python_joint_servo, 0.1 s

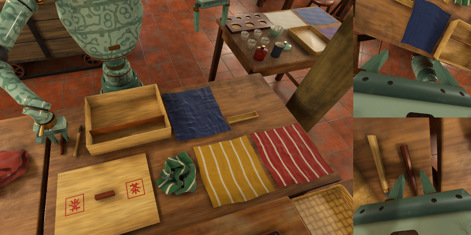R joints 55 48 -67 78 92 -90 61, 493 -355 18, 1 -1 -100, -12 -99 1, 37. L joints 120 64 -95 103 140 -120 80, 464 348 383, 14 0 -99, -1 -100 0, 110. Torso joints 369. Base. Camera 1120 -106 813, -54 27 -80, 41 91 3
right.servo_j([0.952, 0.846, -1.177, 1.369, 1.601, -1.566, 1.065])
right.gripper.move(0.037)
left.servo_j([2.089, 1.112, -1.658, 1.803, 2.447, -2.100, 1.405])
left.gripper.move(0.110)
torso.move(0.369)
base.move(0.000, 0.000, 0.000)

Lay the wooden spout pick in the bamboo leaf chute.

right.servo_j([0.948, 0.839, -1.177, 1.357, 1.596, -1.558, 1.057])
